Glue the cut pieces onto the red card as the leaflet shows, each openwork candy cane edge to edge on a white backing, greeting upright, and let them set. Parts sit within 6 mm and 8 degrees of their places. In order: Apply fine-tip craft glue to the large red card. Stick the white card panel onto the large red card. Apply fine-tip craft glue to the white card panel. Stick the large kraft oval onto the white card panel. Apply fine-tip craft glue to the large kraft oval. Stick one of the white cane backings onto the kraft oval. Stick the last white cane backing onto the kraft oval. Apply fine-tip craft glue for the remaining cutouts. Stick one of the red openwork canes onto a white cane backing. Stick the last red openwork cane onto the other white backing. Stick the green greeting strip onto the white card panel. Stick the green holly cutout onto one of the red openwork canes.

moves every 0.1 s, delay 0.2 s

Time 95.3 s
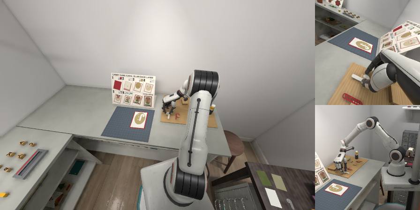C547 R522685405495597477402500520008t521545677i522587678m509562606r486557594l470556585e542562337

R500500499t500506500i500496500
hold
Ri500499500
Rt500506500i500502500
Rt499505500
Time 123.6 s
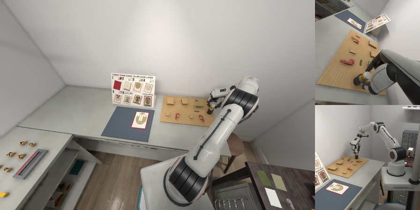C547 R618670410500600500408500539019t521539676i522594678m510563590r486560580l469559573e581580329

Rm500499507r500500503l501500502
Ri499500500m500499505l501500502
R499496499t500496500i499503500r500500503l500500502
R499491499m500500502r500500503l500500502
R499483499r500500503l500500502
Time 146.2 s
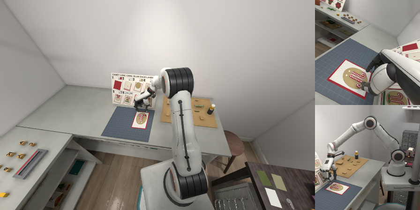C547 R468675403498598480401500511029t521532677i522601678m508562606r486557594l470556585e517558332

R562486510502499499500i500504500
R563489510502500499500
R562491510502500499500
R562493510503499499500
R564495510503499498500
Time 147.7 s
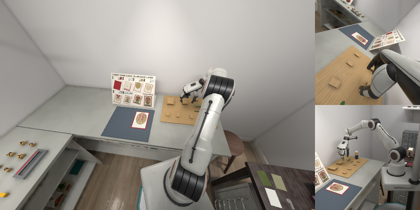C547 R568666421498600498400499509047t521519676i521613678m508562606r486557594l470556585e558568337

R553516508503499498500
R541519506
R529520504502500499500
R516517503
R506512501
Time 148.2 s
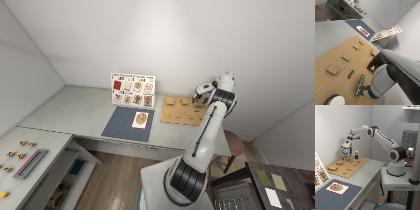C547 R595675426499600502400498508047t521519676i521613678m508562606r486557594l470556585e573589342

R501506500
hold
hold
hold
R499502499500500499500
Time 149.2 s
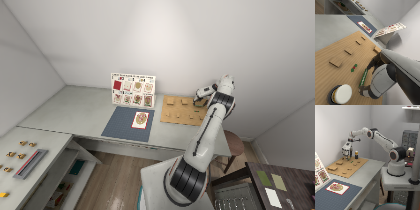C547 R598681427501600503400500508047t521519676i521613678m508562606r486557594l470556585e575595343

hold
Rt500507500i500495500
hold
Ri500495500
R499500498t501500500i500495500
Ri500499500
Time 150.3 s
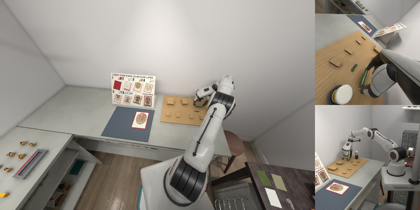C547 R598682427501600504400500508040t521524677i521609678m509562603r486557592l470556583e575595343

Rt500508499r500500496
Rm500500496r499501496l500501497
Rm500500496r499501496l500501497
R499496499
R499490499m500501496r500501496l500501497
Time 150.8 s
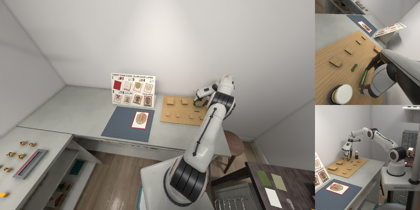C547 R598682427501600504400500508039t521524677i521609678m509561596r486557585l470557577e575595343

R494482497
R485475493
R472474489m500502498r500502499l500501498
R460477485
R452481481499501500500
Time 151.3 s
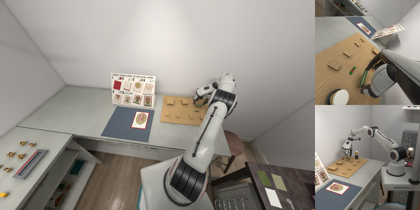C547 R595675426501600504400500508040t521524677i521609678m509562591r486558581l469559573e573588341

R446485478r499502499
R441487476
R438490476
R439492476
R439495476500501501500
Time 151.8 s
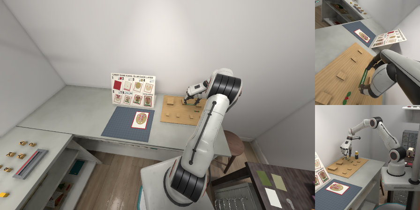C547 R572667417502600503400501509041t521524677i521609678m509564589r486561579l469560572e558562331

R439496476
R439498476
R438499476
R439501476
R441502477500501502500
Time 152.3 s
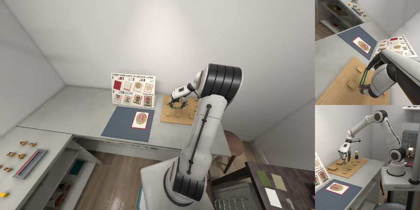C547 R536664403502600504401502510041t521524677i521609678m509564589r485561579l469560572e542548318

R440503477
R440504477
R440507477500500501500
R440509477
R441511478
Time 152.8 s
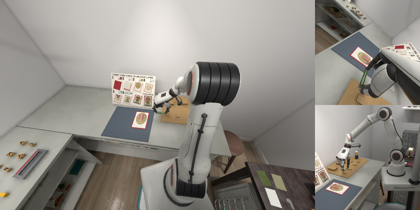C547 R503666391502600503401502511041t521524677i521609678m509564589r485561579l469560572e530541307

R443514478500501502500
R445519478
R452521482
R464523487
R476523491501500502500
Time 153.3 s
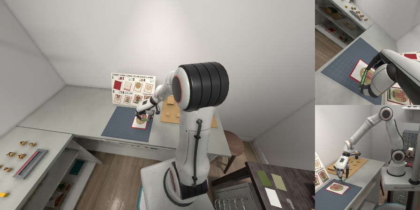C547 R472674378503600502401502512041t521524677i521609678m509564589r485561579l469560572e521540304

R488518495
R496511499
hold
hold
R500499500
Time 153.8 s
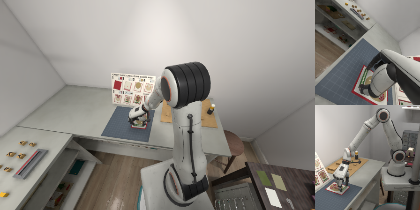C547 R460685374502600503401501512041t521524677i521609678m509564589r485561579l469560572e516543309

hold
R501501500
R501503501500501500500
R501505502
R501506501
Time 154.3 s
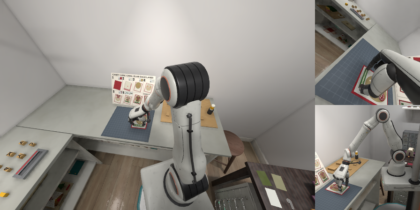C547 R460685374501600503401501512041t521524677i521609678m509564589r485561579l469560572e516543310

R501504500
hold
hold
Rl500500501
Rt500504500i500496500m500499505r500498503l501499502
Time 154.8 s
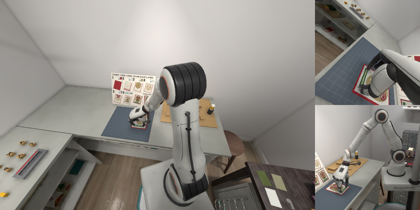C547 R460688375501600503401501513041t521524677i522609678m509564589r485561579l469560572e515544311

Rt500499500i500501500m500497511r500498505l502497508
Rt500496500i500504500m500499510r500497512l501497507
Rt500495500i500505500m500500509r500498510
Rt500496500i500505500m500500507l500500502
Ri500504500r500500503l501500502
Rr500499502l501500502
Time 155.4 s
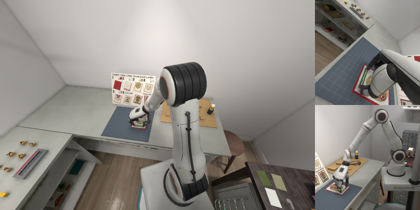C547 R460688375501600503401500513044t521521677i521611678m509562601r486558590l469556579e515544311

Rl500500502
Rl500500503
hold
hold
Ri499500500l501499501
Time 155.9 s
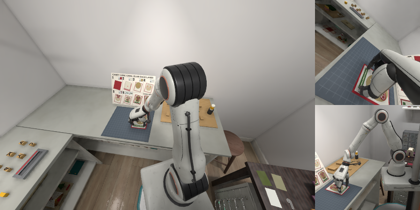C547 R460688375501600503401501513047t521519677i521614678m509562605r486557594l469556583e515544311

hold
R501500500
Ri500499500
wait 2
R501496499i501499500
R501492499
R501486500
R501482500
R501484500
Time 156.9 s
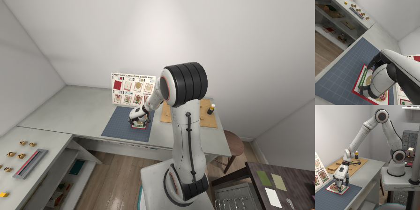C547 R460686375501600503401500513047t521519677i521613678m509562605r486557594l470555585e516544310

R500489499
R500495499
hold
hold
hold
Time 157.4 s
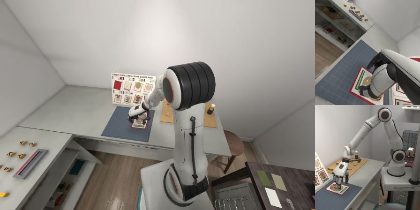C547 R460680375501600503401501513047t521519677i522613678m509562605r486557594l470555585e517542306

Rt500497501i499505501
Rt500486502i499517502
Rt500474501i500523501
Rt500471498i501527497
Rt501480496i501518496
hold
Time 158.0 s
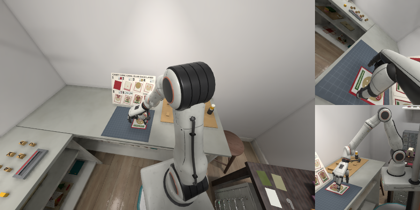C547 R460680375501600503401501513071t521504679i521631680m509562605r486557594l470555585e517542306

hold
Rt500499500
hold
hold
hold
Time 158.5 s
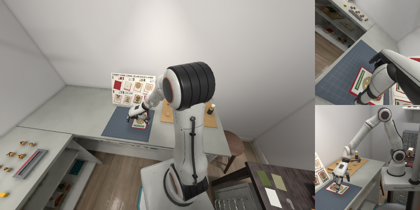C547 R460680375501600503401501513100t522484675i522649676m509562605r486557594l470555585e517542306

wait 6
R501497500t500504501i500489502
R503493500t500509501i500483502
R507489501500502500500t500511501i500483501
R512486503500504500500t500513500i500487500
R519484505500506500500t500512500i500487500
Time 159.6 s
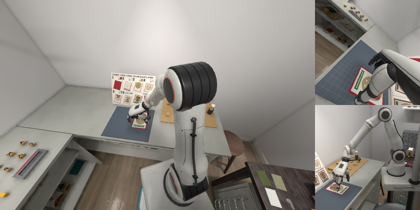C547 R460678375501600503401501513085t522491677i522634678m509562605r486557594l470555585e518541305

R526484507500509501500t500512500i500487500
R534486509500511501500t500513500i500487497
R539488511500513500500t500512500i500488489
R542489512500514500500t500511500i501488482
R542492512499514499500t500509496i502489483
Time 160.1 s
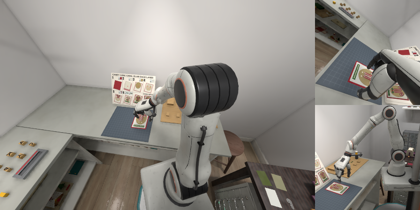C547 R472671378500600503404499526058t522509677i522615677m509562605r486557594l470555585e523538298

R542493513499514499500t500510489i502490490
R542494512500514499500t500510483i501490497
R543495512500514499500t500507486i500494500
R543497512500514499500t501508489i500495500
R543498513500514499500t502511494i501496499
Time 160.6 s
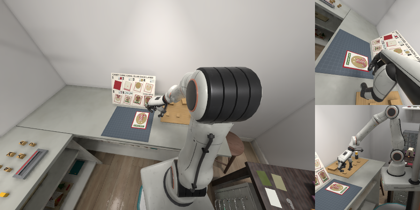C547 R494666385499600503414498551030t522527666i524596657m509562605r486557594l470555585e528537292

R542498512500514499500
R543499512500514499500t501507499i500498500
R543500512500514499500
R543500513500514499500
R543501513501514499500t500502500
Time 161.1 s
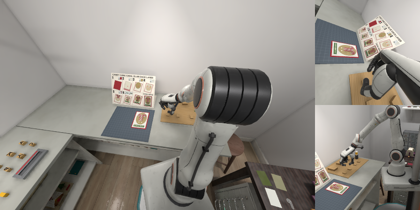C547 R519665393499600502432498574013t524541655i525590657m509561605r486557594l470555585e531537292

R543502513501514499500t500499499i500498499m500500499r500501499l500500499
R543503512500514499500t500501498i501496498m500500496r500501496l500501497
R543504513500515499500t500499500i500499500m500501500r500501500l501500500
R543505513501515499500t500501501i500501501r500500501l501500501
R542506513501514499500t500501501m500500503
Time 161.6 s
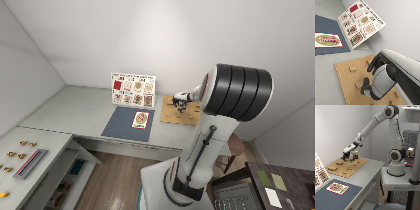C547 R543666400499600502454498589011t524542654i525588656m509561603r486557592l469556583e536538296

R542507512501514499500i500501500
R542509512501514499500
R541510512501514499500
R540512512500514499500
R539514512500513499500
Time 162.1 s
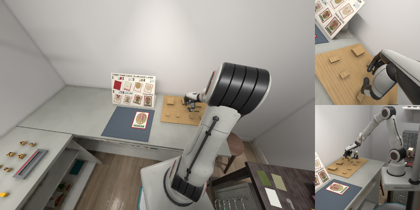C547 R563670406499600503477497597011t524543655i525590657m509562606r486557594l470556584e542541302

R537518511501512499500
R532520509501511499500
R525522507501509498500
R517521506501506498500
R509518503501504498500
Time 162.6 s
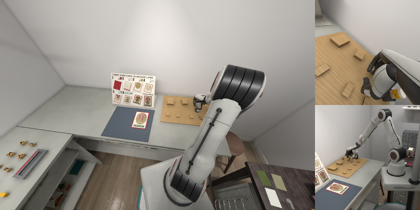C547 R585680413498600503502497600011t524543655i525590657m509561606r486557594l470556584e551546311

R504513501
R501508501
R500505501
hold
hold
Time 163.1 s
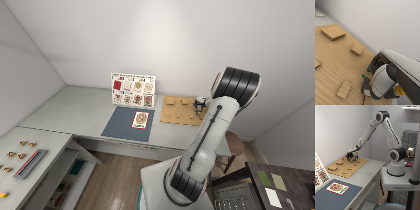C547 R589688414500600504507496600011t524543655i525590657m509561606r486557594l470556584e555551317

hold
R500499499
R500500499
R499503499500501500500
R498506499
R498506499499501500500
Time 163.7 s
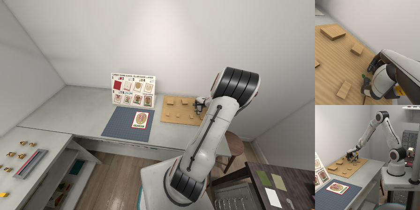C547 R589688415500600504507496600011t524543655i525590657m509561606r486557594l470556584e555551317

R499506499
R500506500500501500500
R500505499
R499502499
hold
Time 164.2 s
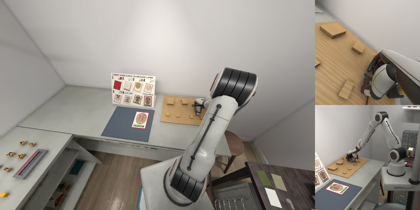C547 R589692415500600503509497600011t524543655i525590657m509561606r486557594l470556584e556553319

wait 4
Ri499500500
R499499499
hold
hold
Rt500503500i500497500
Rt500505500i500495500
Ri501495500
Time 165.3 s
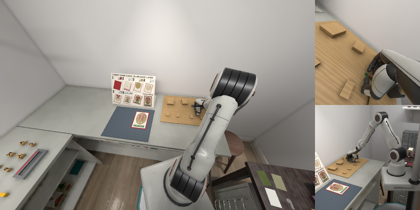C547 R589693414500600503509497600011t524543655i525590656m509561606r486557594l470556584e556553320

Rt500503500i501495500
Rt500502500i501495500
Rt500502500i500495500
Rt500503500i500495500
Rt500504500i500495500
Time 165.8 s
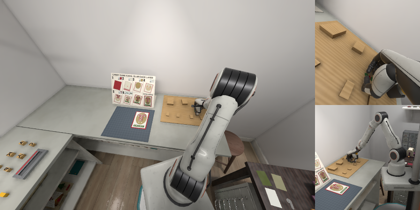C547 R589693414500600503509497600002t524549655i526583657m509561606r486557594l470556584e556553320

R499500499t500500499i500499499
Rt501502498i501497498m500500497r500500497l500500498
Rm500499495r500500496l500500496
Rt501504499r500500496
Rm500500495r500500496l501501496
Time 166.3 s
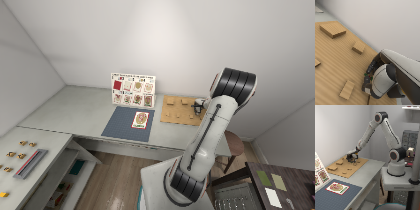C547 R588693414500600503509497600000t524549655i526580657m509562604r486557592l470556583e555553320

Rm500500496r500500496l501501497
Ri500496499m500500496r500501496l501501497
R500499500m500501497l500501497
R500495500
R499489499m500502498r499502498
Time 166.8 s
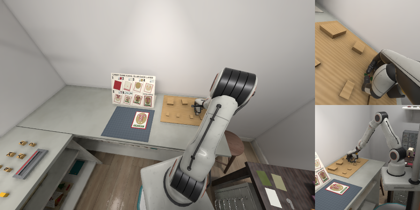C547 R588693414500600503509497600000t524549655i526580657m509561597r486557586l470557577e556553320

R493480498
R484475496
R471475493498500500500
R461478491497500500500
R461484492496500500500
